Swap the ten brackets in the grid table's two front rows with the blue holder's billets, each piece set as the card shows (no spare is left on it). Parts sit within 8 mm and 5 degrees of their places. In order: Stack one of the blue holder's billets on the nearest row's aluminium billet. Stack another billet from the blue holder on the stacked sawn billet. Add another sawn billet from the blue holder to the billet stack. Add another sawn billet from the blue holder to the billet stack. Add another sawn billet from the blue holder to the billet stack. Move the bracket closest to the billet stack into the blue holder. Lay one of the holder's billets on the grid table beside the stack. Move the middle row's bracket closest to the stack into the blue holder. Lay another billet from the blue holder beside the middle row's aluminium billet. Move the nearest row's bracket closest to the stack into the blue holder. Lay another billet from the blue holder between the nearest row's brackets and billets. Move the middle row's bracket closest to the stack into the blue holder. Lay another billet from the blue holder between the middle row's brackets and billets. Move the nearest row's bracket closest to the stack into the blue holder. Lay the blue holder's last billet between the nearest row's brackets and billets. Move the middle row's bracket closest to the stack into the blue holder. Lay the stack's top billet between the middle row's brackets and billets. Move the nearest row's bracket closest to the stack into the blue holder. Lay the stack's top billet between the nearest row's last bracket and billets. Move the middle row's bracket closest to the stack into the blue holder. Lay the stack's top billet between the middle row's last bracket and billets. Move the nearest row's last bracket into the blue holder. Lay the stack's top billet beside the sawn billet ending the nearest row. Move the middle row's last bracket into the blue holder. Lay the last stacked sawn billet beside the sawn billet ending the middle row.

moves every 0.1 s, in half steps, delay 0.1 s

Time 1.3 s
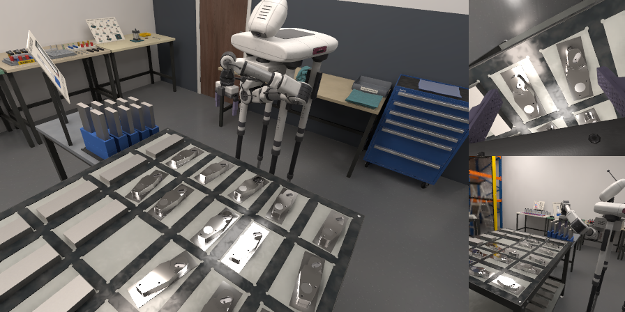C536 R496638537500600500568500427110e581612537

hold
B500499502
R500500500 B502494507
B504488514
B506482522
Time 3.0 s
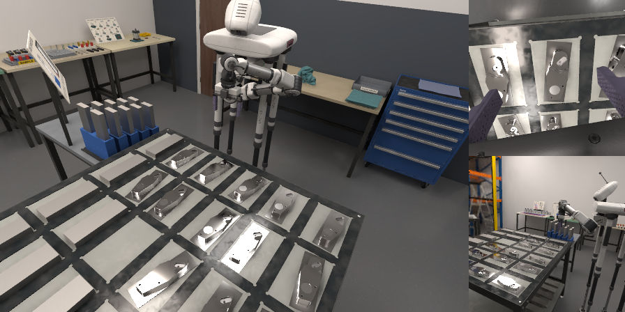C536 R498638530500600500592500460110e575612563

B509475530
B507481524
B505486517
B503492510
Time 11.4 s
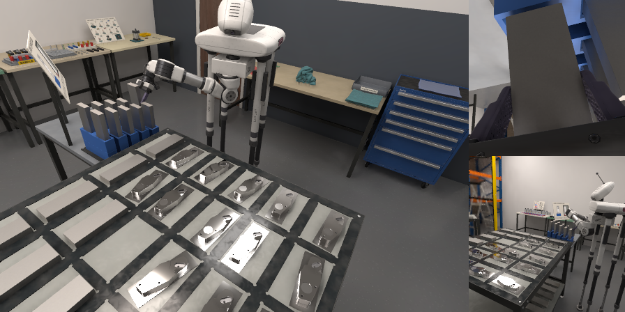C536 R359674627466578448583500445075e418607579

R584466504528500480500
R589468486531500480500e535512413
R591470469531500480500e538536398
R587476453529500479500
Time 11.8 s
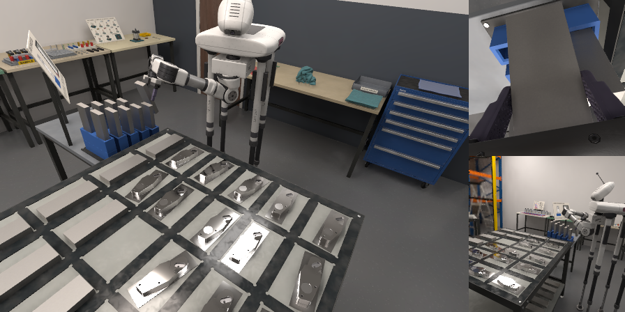C536 R378668625479592468583500444075e425610561

R586480444529500479500
R583484438530498477500e579526394
R576490433532498478500e588534398
R566498427532500478500e592552403
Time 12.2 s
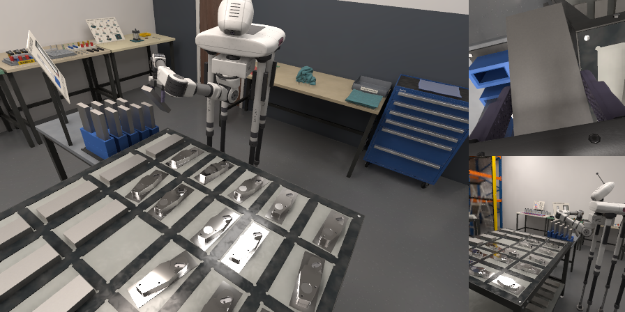C536 R396666613495599491583500445075e441616539

R558508421532500478500e595564412
R545516415532500478500e597572423
R538524412532500478500e592580439
R530530409532500478500e588582451
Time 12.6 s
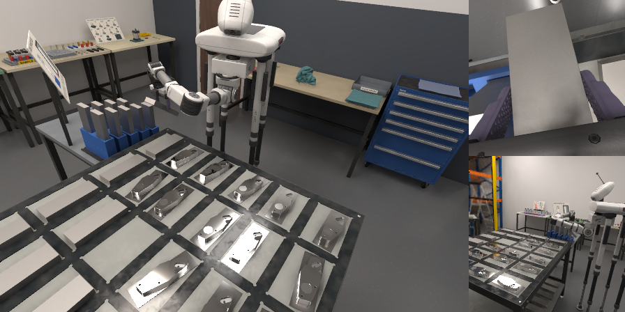C536 R406671595511598516583500444075e461632523

R525534406532500478500e584558465
R522536406532500478500e577534475
R519536407532498478500
R517536407530498477500e547510488
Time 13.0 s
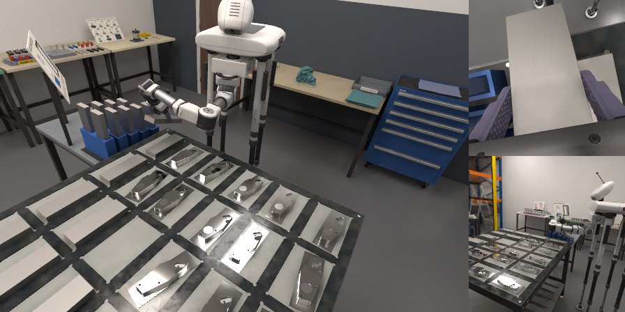C536 R411680574526588539583500444075e477644517

R515536409529500479500
R512528419526500483500
R510524435522500486500
R507514457514500490500
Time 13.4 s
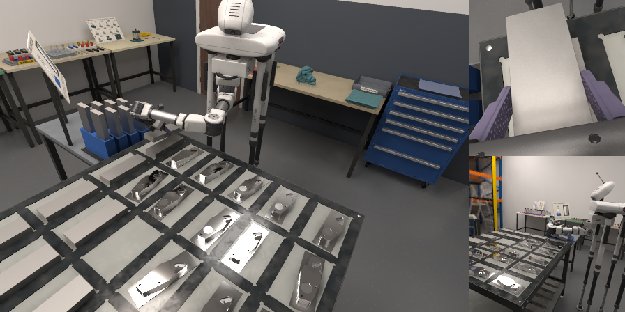C536 R415688556537574556583500444075e482649516

R504506476509500494500
R502498489
R501496498501500498500
R500494500
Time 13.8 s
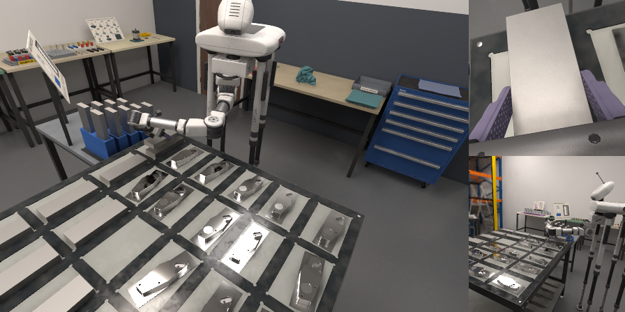C536 R415690553539571558583500445075e482651516

Re491408499
R500492500501500498500e493408500
Re497410498
hold
R498494499
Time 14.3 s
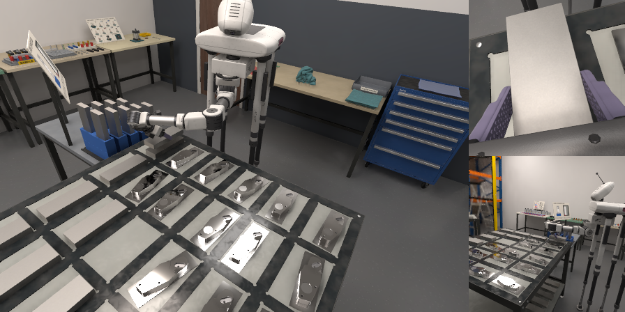C536 R415689553539571558583500445075e482640516

R498502499
R500514500503500499500
R500522500
R499524497
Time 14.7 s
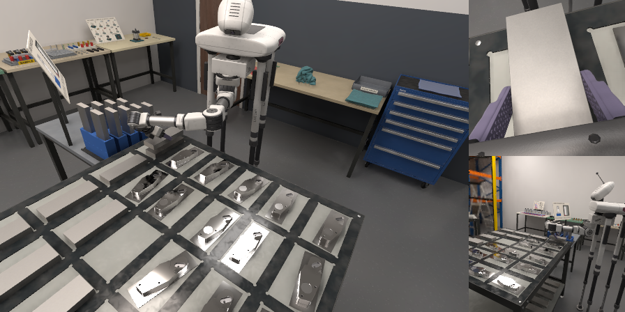C536 R415692553539571559583500445075e482643516

R499518497
R500508500
R501506503500500500513
hold
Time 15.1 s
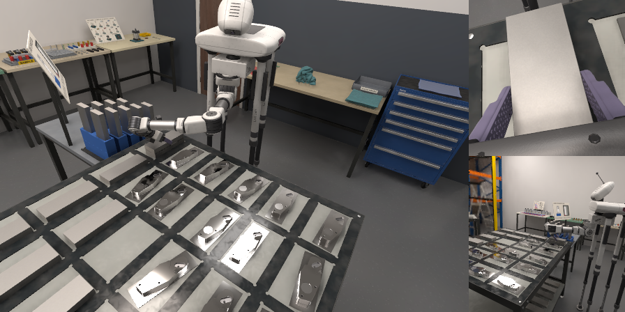C536 R415697553539571559583500445075e481645516

hold
hold
hold
hold
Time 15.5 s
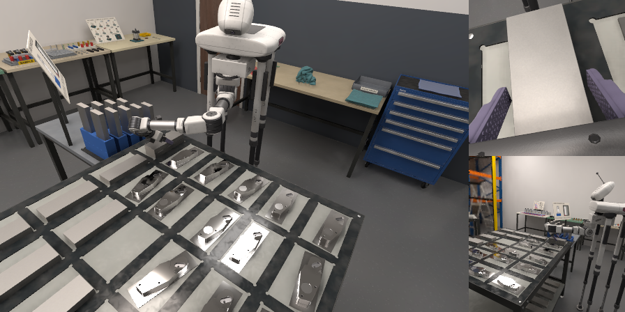C536 R415697553539571559583500445088e481645516

hold
hold
R500490500
R500478500e501484498
R499460502
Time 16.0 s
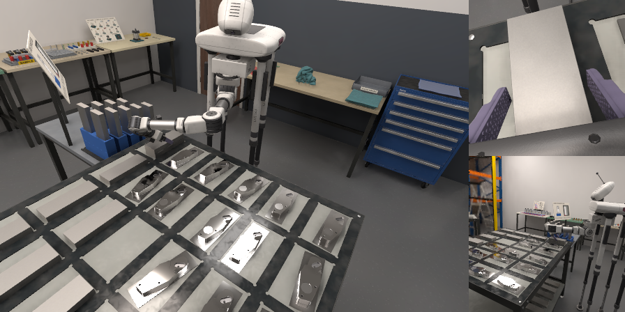C536 R415695553539571559583500445088e481643516

R496444507498500503500
R480438523490500508500
R463436540479500513508e477442509
R453434552476500515500e468430515
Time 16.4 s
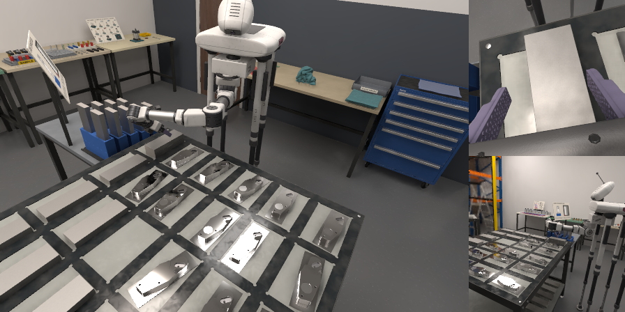C536 R411682558535577553583500445088e479634517

R451432554476500518500e466432518
R449434555475500519500e463432523
R446438558472500520500e458428530
R441446562472500520500
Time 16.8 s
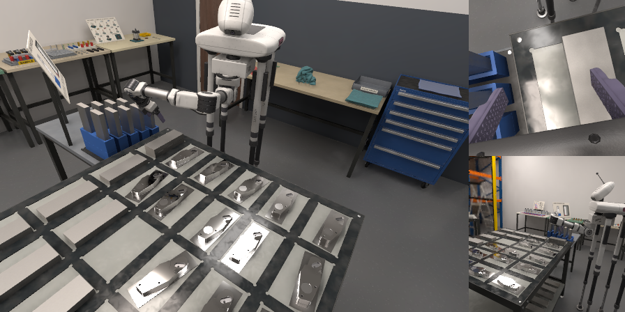C536 R399668570524590536583500444096e471619522

R438452564472500520500
R434460566472500520500e434468540
R430470568471500521500e427480545
R427484569471498521500e419492549
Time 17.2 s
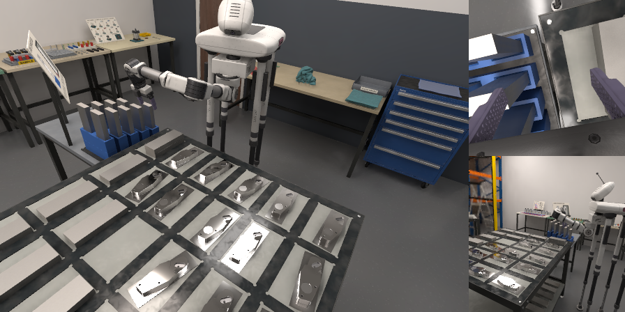C536 R385659584510598515583500444096e457610531

R426492571469500520500e419490556
R426500571469500520500e415504561
R427506569470500523500e421498570
R428514567470500523500
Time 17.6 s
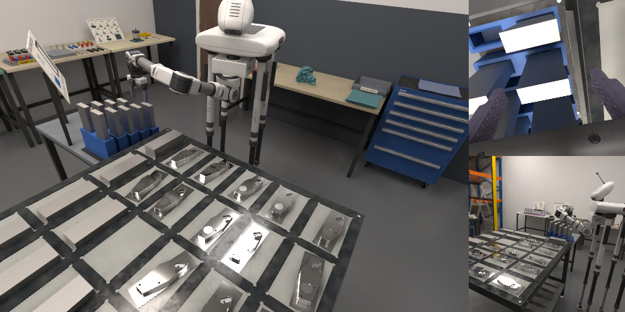C536 R369658599495600492583500444096e439609545

R429516563468500522500e431496581
R433522561469500520500e434514576
R437530554471500521500e440514578
R445540545470500523500
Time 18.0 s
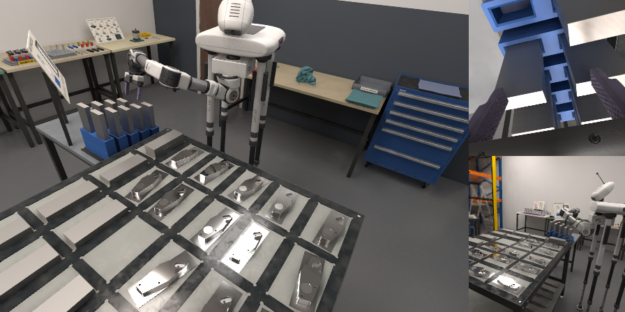C536 R354662612480593470583500445096e424610562

R457550536468500522500
R470562523469502520500
R482568509472502520500
R494564498476500518500
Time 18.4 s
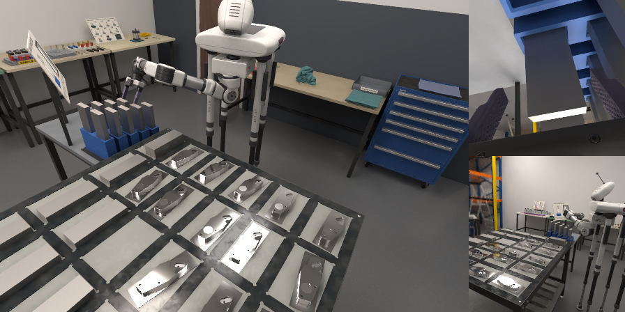C536 R347674618467580450583500444096e417613575

R504552493478500514500
R507536493484500509500
R505522496491500506500
R502510497
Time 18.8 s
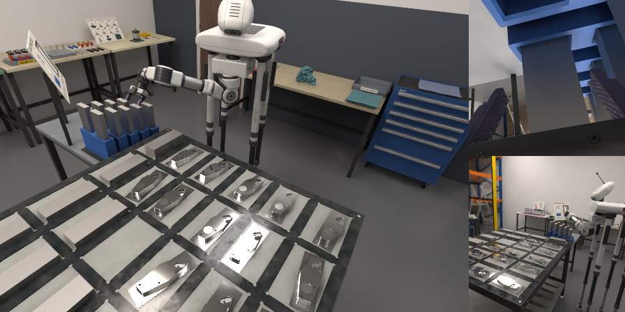C536 R347682617461571441583500445096e415615578

hold
hold
R495514489
R487528477
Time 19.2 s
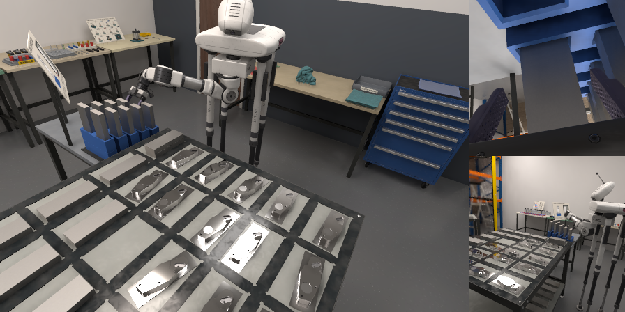C536 R347684616461570441583500445096e415616578

R481538468
R477540465
R480536472
R485524480
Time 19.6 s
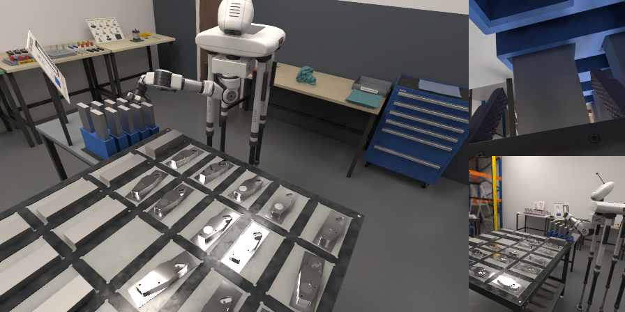C536 R343692609461570440584500445096e414620575

R492512490
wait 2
R500500500500500500460
R500500500500500500460
R500500500500500500460
